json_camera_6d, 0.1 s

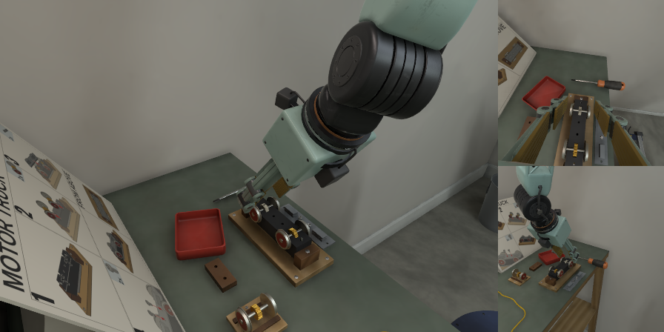R 30 51 646, -32 44 84, 82 -31 48, 70. Camera 477, 0 -84 -54
{"arm": {"position": [0.030, 0.051, 0.646], "rotation": [-0.469, -0.843, 0.263, 0.822, -0.307, 0.480], "gripper": 0.070}}

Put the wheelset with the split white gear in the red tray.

{"arm": {"position": [0.030, 0.056, 0.649], "rotation": [-0.469, -0.843, 0.264, 0.821, -0.306, 0.482], "gripper": 0.069}}
